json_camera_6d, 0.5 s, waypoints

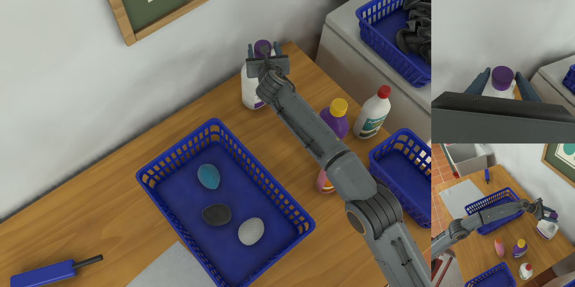R 157 -320 1402, -1 -60 80, 99 -9 -5, 73. Camera 1393, -8 -45 -89
{"arm": {"position": [0.157, -0.320, 1.402], "rotation": [-0.100, -0.797, -0.596, 0.995, -0.086, -0.052], "gripper": 0.073}}

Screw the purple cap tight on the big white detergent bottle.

{"arm": {"position": [0.154, -0.317, 1.403], "rotation": [-0.257, -0.755, -0.603, 0.909, -0.401, 0.115], "gripper": 0.073}}
